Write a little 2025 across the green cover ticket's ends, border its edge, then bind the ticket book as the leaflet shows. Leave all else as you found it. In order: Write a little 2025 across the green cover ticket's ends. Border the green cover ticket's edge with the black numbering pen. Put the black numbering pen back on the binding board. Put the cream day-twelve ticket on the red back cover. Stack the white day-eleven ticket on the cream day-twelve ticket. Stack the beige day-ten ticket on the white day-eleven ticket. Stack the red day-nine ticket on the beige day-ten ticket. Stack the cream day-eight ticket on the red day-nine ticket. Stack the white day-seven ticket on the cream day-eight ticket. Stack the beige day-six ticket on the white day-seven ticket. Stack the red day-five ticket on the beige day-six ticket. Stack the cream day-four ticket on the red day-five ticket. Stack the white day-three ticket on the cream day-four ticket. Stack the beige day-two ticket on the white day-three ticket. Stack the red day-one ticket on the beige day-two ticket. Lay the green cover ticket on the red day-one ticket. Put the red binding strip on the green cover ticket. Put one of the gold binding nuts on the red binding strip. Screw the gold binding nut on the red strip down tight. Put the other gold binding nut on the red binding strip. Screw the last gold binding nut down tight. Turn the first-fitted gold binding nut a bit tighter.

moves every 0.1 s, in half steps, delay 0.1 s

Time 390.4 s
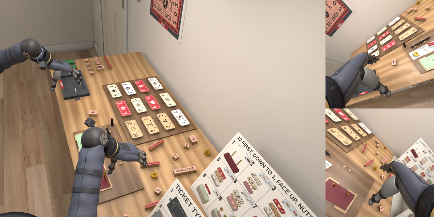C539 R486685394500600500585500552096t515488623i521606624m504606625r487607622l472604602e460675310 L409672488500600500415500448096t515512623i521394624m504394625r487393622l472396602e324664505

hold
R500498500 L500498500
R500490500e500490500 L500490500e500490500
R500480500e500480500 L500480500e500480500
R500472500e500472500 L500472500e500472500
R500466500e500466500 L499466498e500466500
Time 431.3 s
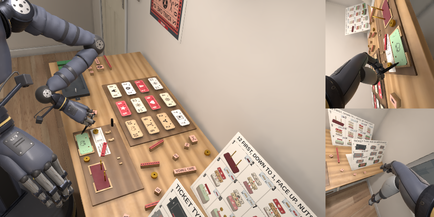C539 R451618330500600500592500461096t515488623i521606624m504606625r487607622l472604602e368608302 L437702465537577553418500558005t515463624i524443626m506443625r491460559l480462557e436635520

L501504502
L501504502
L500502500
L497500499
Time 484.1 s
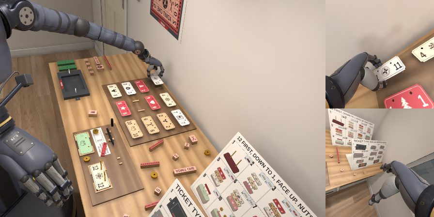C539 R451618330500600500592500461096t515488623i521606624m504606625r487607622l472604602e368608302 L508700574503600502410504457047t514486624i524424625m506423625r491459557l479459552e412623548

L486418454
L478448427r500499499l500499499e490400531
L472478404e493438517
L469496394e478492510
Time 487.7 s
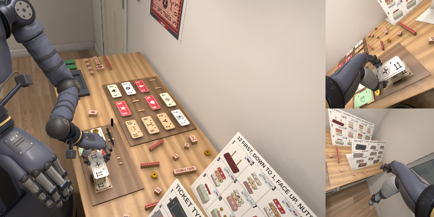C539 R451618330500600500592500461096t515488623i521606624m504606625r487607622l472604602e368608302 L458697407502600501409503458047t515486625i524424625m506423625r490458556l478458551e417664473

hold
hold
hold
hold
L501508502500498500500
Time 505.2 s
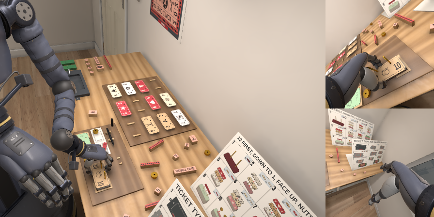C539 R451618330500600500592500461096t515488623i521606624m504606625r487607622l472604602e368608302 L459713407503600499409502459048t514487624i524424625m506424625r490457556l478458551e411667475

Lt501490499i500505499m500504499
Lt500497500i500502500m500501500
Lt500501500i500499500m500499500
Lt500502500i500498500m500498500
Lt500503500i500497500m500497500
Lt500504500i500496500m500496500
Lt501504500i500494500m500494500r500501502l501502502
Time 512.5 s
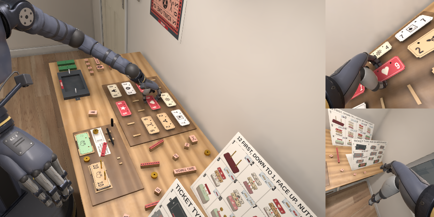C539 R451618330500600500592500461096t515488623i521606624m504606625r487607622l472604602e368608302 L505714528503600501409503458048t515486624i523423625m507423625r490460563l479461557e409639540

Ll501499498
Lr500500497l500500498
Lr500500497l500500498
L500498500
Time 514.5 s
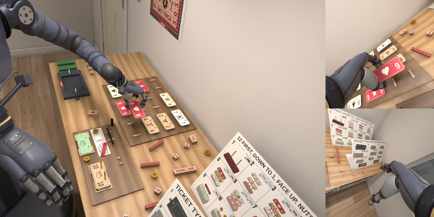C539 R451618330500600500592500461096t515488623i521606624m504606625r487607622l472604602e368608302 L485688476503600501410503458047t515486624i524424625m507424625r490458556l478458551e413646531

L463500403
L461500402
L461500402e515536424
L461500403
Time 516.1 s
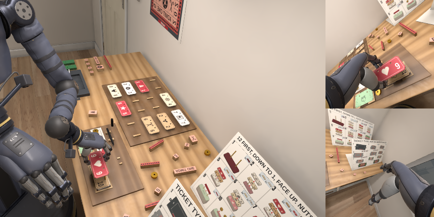C539 R451618330500600500592500461096t515488623i521606624m504606625r487607622l472604602e368608302 L458697407503600502409503458047t515486624i524424625m507424625r490458556l478458551e415665472

hold
hold
hold
hold
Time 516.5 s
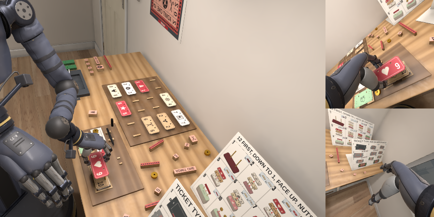C539 R451618330500600500592500461096t515488623i521606624m504606625r487607622l472604602e368608302 L458696407503600501409503458047t515486624i524424625m507424625r490458556l478458551e415665473

hold
L503508501496500501500
L503516503497500503500
L501516504499500503500
L500512500
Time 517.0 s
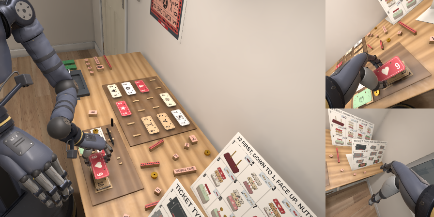C539 R451618330500600500592500461096t515488623i521606624m504606625r487607622l472604602e368608302 L459699407501600500409501458047t515486624i524424625m507424625r490458556l478458551e414666474

hold
L500502500
hold
hold
hold
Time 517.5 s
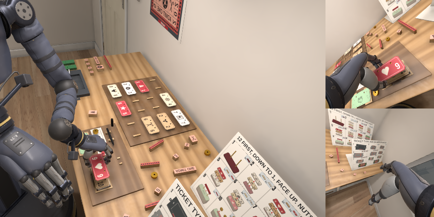C539 R451618330500600500592500461096t515488623i521606624m504606625r487607622l472604602e368608302 L459700407501600500409501458047t515486624i524424625m507424625r490458556l478458551e414666474

L500510500
L500520500
L499524498
L500522500
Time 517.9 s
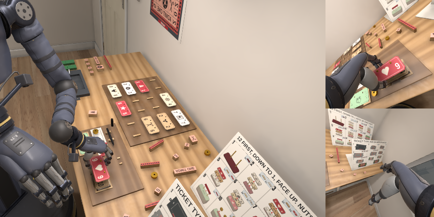C539 R451618330500600500592500461096t515488623i521606624m504606625r487607622l472604602e368608302 L459703407501600500409501458047t515486624i524424625m507424625r490458556l478458551e413666474

L501516502
L499508503
hold
L497502499
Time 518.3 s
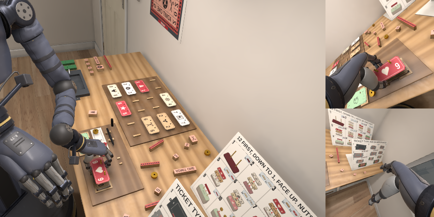C539 R451618330500600500592500461096t515488623i521606624m504606625r487607622l472604602e368608302 L459706407501600500409501458047t515486624i524424625m507424625r490458556l478458551e412667474

hold
L499500498
L502500499
hold
hold
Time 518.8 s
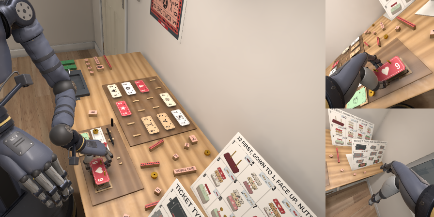C539 R451618330500600500592500461096t515488623i521606624m504606625r487607622l472604602e368608302 L459706407501600500409501458047t515486624i524424625m507424625r490458556l478458551e412667474

hold
L501502502
hold
L498500501
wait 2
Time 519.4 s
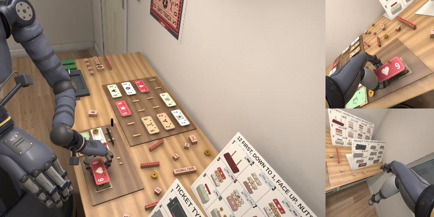C539 R451618330500600500592500461096t515488623i521606624m504606625r487607622l472604602e368608302 L458706407501600500409501458047t515486624i524424625m507424625r490458556l478458551e412667474

L500500500
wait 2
L500514500
L500528500t502487498i499506499r500499500
L500528500
L500520500499500498500
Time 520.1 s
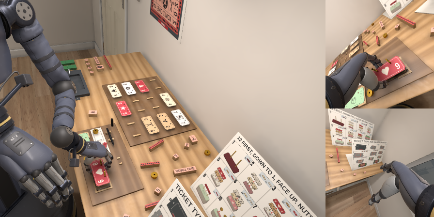C539 R451618330500600500592500461096t515488623i521606624m504606625r487607622l472604602e368608302 L459710407501600500409501458047t515486624i524424625m507424625r490458556l478458551e411667474

L500510500
L501504502
hold
hold
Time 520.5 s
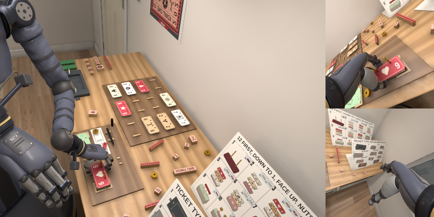C539 R451618330500600500592500461096t515488623i521606624m504606625r487607622l472604602e368608302 L459712407502600500409502458048t516486624i524424625m506424625r490457556l478458551e411667474

Lt500491499i500504499m499504499
Lt500497500i500501500m500501500
Lt500501500i500499500m500499500
Lt500502500i500498500m500498500
Lt500503500i500497500m500497500
Lt500504500i500496500m500496500
Lt500504500i500494500m500494500r500501502l500502503
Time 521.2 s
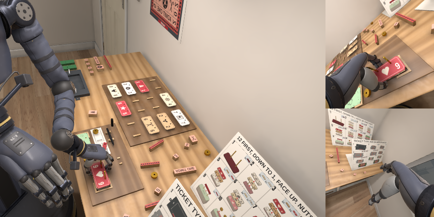C539 R451618330500600500592500461096t515488623i521606624m504606625r487607622l472604602e368608302 L459712407502600500409502458053t516489624i524421625m506421625r490457556l478458551e411667474

Lt500501500r500502506
Lr500501505l501502506
Lr500501503l501501503
Lr500500502
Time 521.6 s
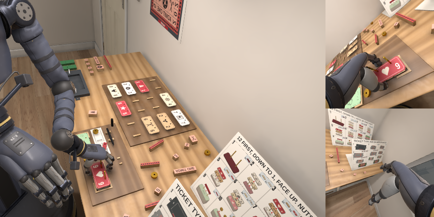C539 R451618330500600500592500461096t515488623i521606624m504606625r487607622l472604602e368608302 L459712407502600500409502458060t516491624i524416625m507416625r490459561l478460555e411667474

Lr500500502l500500502
Lr500500502
Lr500500502
Lr500500502l500500502
L500496500
L500474500r500500502e511496502
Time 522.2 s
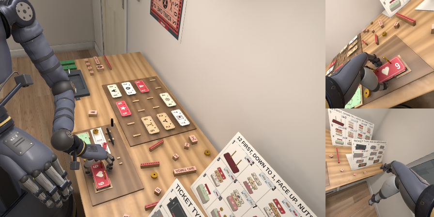C539 R451618330500600500592500461096t515488623i521606624m504606625r487607622l472604602e368608302 L459712407502600500409502458060t515491624i524416625m507416625r490459565l478461559e411667474

L500448500r500501501e517492500
L500428500e518490496
L499418504e520490495
L497420522e519492510
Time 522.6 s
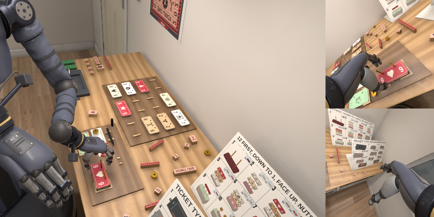C539 R451618330500600500592500461096t515488623i521606624m504606625r487607622l472604602e368608302 L459697407502600499409502458060t515491624i524416625m506416625r490460566l478461559e415665474

L498434547e506498530
L497462575e493504558
L494488598
L495498606
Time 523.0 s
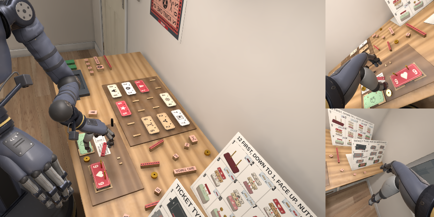C539 R451618330500600500592500461096t515488623i521606624m504606625r487607622l472604602e368608302 L458688422502600499409502458060t516491624i524416625m506416625r490460566l478461559e414666486

L495500606
L495500606
L495500604502500499500e479474607
L495502604
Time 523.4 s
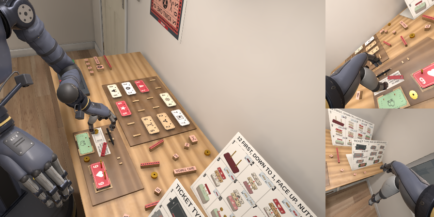C539 R451618330500600500592500461096t515488623i521606624m504606625r487607622l472604602e368608302 L457688446502600499409502458060t516491624i524416625m506416625r490460566l478461559e408662509

L495502606
L495500606
L495500606e468430607
L495500606e471414604
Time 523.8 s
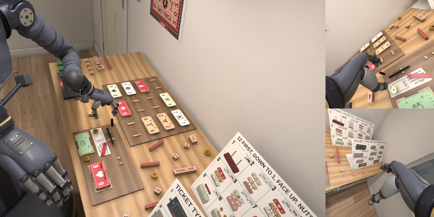C539 R451618330500600500592500461096t515488623i521606624m504606625r487607622l472604602e368608302 L455688469502600500409502458060t516491624i524416625m506416625r490460566l478461559e401650533

L495500606e472398599
L496500603502500499500e477384589
L495498599e496360578
L496498584e508366557
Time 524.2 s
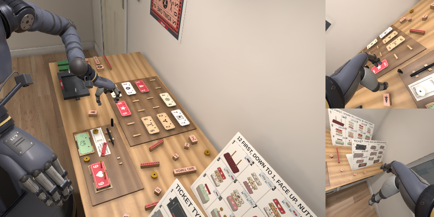C539 R451617330500600500592500461096t515488623i521606624m504606625r487607622l472604602e368608302 L454688492503600500409503458060t516491624i524416625m506416625r490460566l478461559e397624553

L496500567e491410535
L496502561e454462521
L495502570e405502515
L494500591e366524505
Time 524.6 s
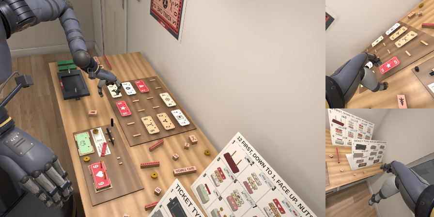C539 R451618330500600500592500461096t515488623i521606624m504606625r487607622l472604602e368608302 L454688506502600500409502458060t516491624i524416625m506416625r490460566l478461559e387613559

L493498606e358528494
L495498610e374526481
L496500608e397528473
L496504603e420528471
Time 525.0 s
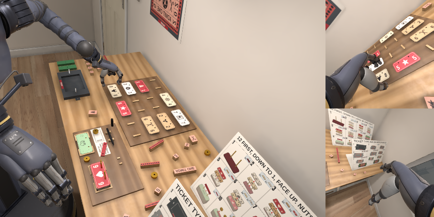C539 R451617330500600500592500461096t515488623i521606624m504606625r487607622l472604602e368608302 L453688529502600500409502458060t516491624i524416625m506416625r490460566l478461559e360619555

L495516593e441534470
L496532578e461542469
L498548554501500497500e477554466
L499560526e485566459
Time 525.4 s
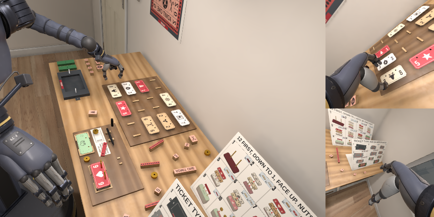C539 R451617330500600500592500461096t515488623i521606624m504606625r487607622l472604602e368608302 L452695546503600500409503458060t516491624i524416625m506416625r490460566l478461559e351627549

L498562507502500499500e493566458
L500556500
L501540497
L499518498
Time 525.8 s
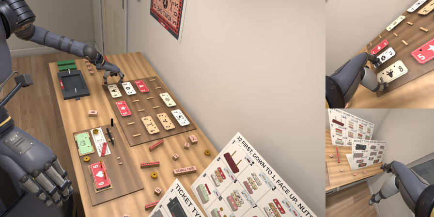C539 R451618330500600500592500461096t515488623i521606624m504606625r487607622l472604602e368608302 L452706547503600501409503458060t516491624i524416625m506416625r490460566l478461559e350638542

hold
hold
hold
hold
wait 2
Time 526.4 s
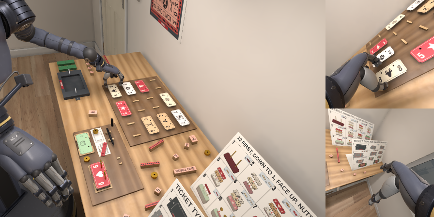C539 R451618330500600500592500461096t515488623i521606624m504606625r487607622l472604602e368608302 L452707547503600501409503458060t516491624i524416625m506416625r490460566l478461559e350638542

L500514500
L498528501
L498532501
L500528500
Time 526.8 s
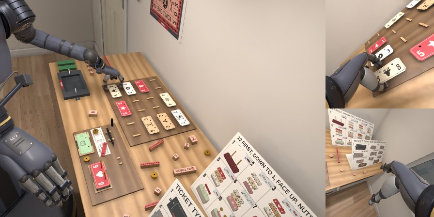C539 R451618330500600500592500461096t515488623i521606624m504606625r487607622l472604602e368608302 L451712547503600501409503458060t516491624i524416625m506416625r490460566l478461559e351640541

L500516500
hold
hold
Lt499491500i500509500m500508500
Lt499488500i500513500m500512500
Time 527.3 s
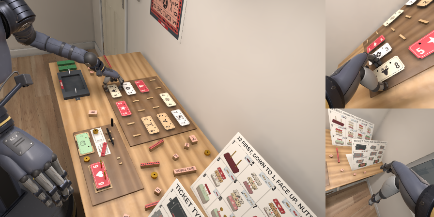C539 R451618330500600500592500461096t515488623i521606624m504606625r487607622l472604602e368608302 L451714547503600501409503458060t516491624i524416625m506416625r490460566l478461559e351641540

Lt500488500i500512500m500512500
Lt500501500i499500500m500501500
Lt501495500i499500500m500500499
Lt501490499i499502500m500502499r500500497l501500498
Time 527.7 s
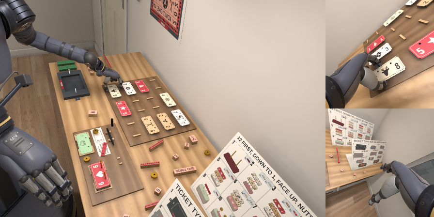C539 R451618330500600500592500461096t515488623i521606624m504606625r487607622l472604602e368608302 L451714547503600501409503458049t515487625i524423626m507423626r490460566l478461559e351641540

Lt501487498i500505499m500505498
Lr500500497l501500497
Lt500488499i500508499m499507499r500500497
Ll500500498
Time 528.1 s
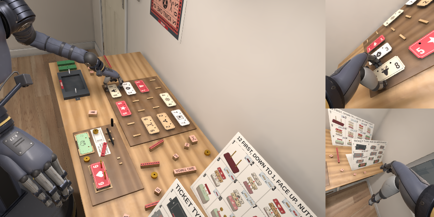C539 R451618330500600500592500461096t515488623i521606624m504606625r487607622l472604602e368608302 L451714547503600501409503458048t515486624i524423625m507423625r490460563l479460557e351641540

Li499507499r500500497l500500498
Lr500500497l500499498
hold
L500490500t501487498r500499497l500499498
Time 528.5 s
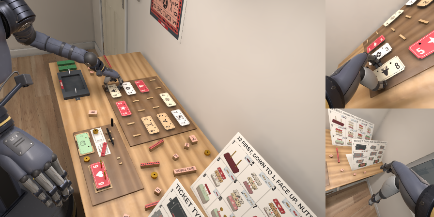C539 R451618330500600500592500461096t515488623i521606624m504606625r487607622l472604602e368608302 L451714547503600501409503458047t515486625i524423625m506423626r491460559l479460554e351641540

L500472500
L500444500
L500420500r499499499l500499498
L500410487e488488502
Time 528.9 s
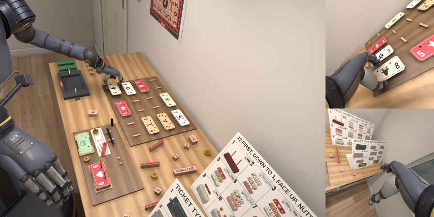C539 R451618330500600500592500461096t515488623i521606624m504606625r487607622l472604602e368608302 L451705547503600501409503458047t515486624i523423625m506423626r491459557l479459552e349636543

L502414463501500502500e487524477
L503434437r500498499e499536473
L503466414e511534477
L505488401e519538476
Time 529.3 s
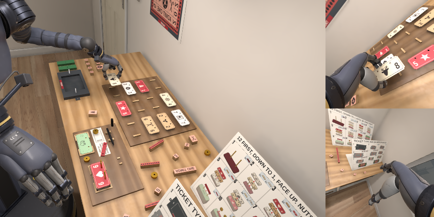C539 R451618330500600500592500461096t515488623i521606624m504606625r487607622l472604602e368608302 L452689538503600502409503458047t515486624i523423625m506423626r490458556l478458551e348642538

L505498396e525542474
L505500396e530544472
L505500394e535546468
L505500394e540546462
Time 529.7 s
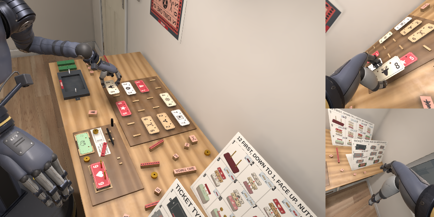C539 R451618330500600500592500461096t515488623i521606624m504606625r487607622l472604602e368608302 L453688515503600502409503458047t515486624i523423625m506423626r490457556l478458551e355652532

L505500396e544546457
L505500396t500487498e546548452
L505500396e548548445
L505500396e547544436
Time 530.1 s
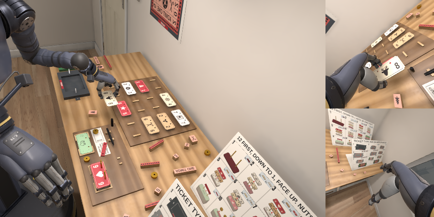C539 R451618330500600500592500461096t515488623i521606624m504606625r487607622l472604602e368608302 L454688492503600502409503458047t515486624i523423625m506423626r490457556l478458551e365662521

L505500394e545540431
L505500394e544538427
L504500397498500501500e543534423
L504500397e543526423
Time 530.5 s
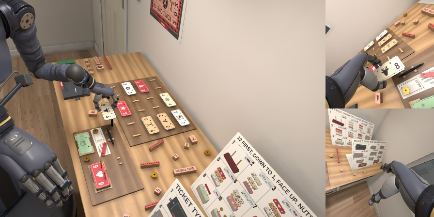C539 R451618330500600500592500461096t515488623i521606624m504606625r487607622l472604602e368608302 L455688469503600502409503458047t514486624i523424625m506423626r490457556l478458551e375670505

L505500396e547518430
L505500396e544512427
L505500396e537510419
L505500394
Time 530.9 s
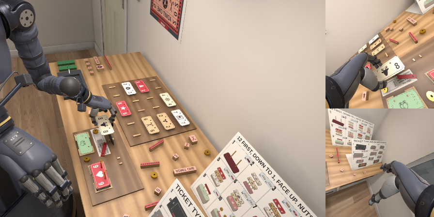C539 R451618330500600500592500461096t515488623i521606624m504606625r487607622l472604602e368608302 L456688446503600501410503458047t514486624i523424625m506423626r490457556l478458551e384674488

L503500395
L504500397
L504500399e539490431
L504506405e557484452
